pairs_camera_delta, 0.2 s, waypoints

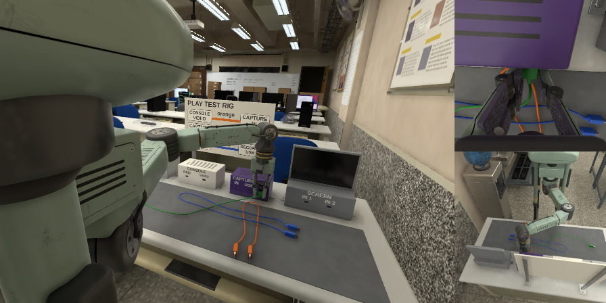R 130 164 826, -5 96 29, 94 14 -30, 19. Base. Camera 435, 5 -96 -28

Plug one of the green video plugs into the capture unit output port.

position x=+3 y=-1 z=+9 rotation rx=+0.5 ry=+0.0 rz=-0.2 grip=-8 | base forward=+0 left=+0 turn_left=+0.0
